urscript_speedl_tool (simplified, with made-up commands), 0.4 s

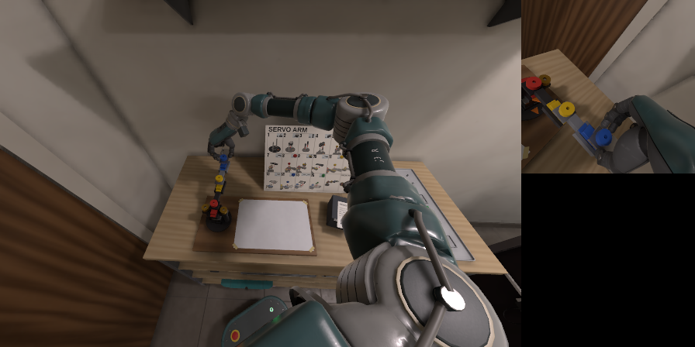R -145 477 488, 1 100 0, -99 1 -13, 29, tips 14 25 124, 24 69 125, 7 69 125, -10 40 65, -22 39 59. Base. Head -29 50. Camera 689, 0 77 64, 100 0 0

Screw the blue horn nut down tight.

speedl(in_tool([-0.001, 0.003, 0.003, -0.01, 0.00, -1.23]), a=5)
rq_move(176)
set_thumb([0.000, 0.000, 0.000])
set_index([0.000, 0.000, 0.000])
set_middle([0.000, 0.000, 0.000])
set_ring([0.000, 0.000, 0.002])
set_little([0.000, 0.000, 0.003])
set_base([0.000, 0.000, 0.000])
set_head([0.00, 0.00])
